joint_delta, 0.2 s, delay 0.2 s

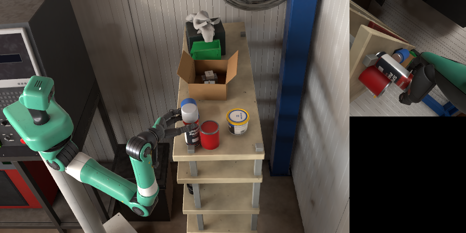R joints -24 62 116 82 -101 -101, 450 432 141, 34 94 -7, -92 32 -23, 79, tips 22 8 153, 30 108 155, 5 108 155. Camera 1262 -193 1116, -60 42 -68, 65 75 -12

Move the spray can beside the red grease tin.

R469446624336554513499t500500500i500499500m500501500
